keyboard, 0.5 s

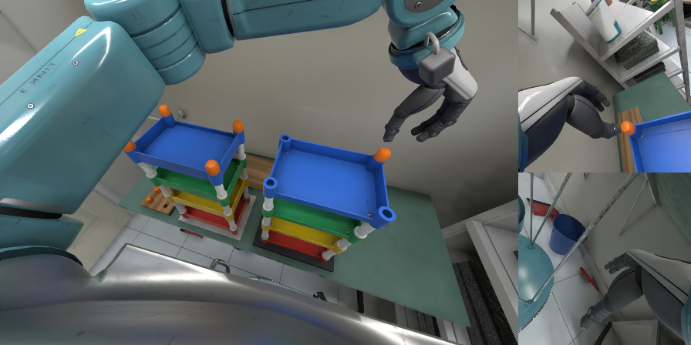R 238 857 -41, 5 100 3, -14 -2 99, 96, tips 15 -12 123, 21 106 124, 4 106 125. L 266 207 243, 4 100 0, -100 4 -5, 42, tips 16 -18 126, 22 -74 126, 4 -74 125. Base. Head 14 53. Camera 1457, 0 80 60, 100 0 0

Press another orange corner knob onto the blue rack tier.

L> a85 r11 w71 k1 q1 l2 x1 thumb -1 -1 -1
